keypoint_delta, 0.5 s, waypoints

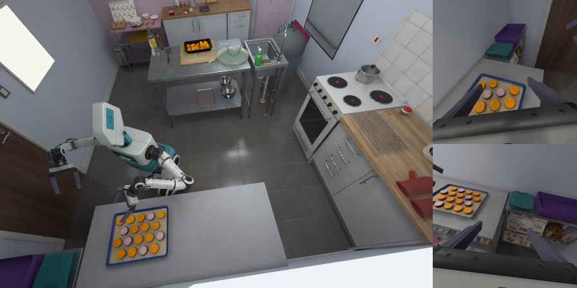R -1058 1109 405, 20 60 -77, -97 0 -25, 128. L -663 1109 262, -65 60 -46, -58 0 82, 128. Base. Camera 2138, -4 83 55, 100 5 0

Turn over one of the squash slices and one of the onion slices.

R501500501499499499499499499 L500500500 B526504663
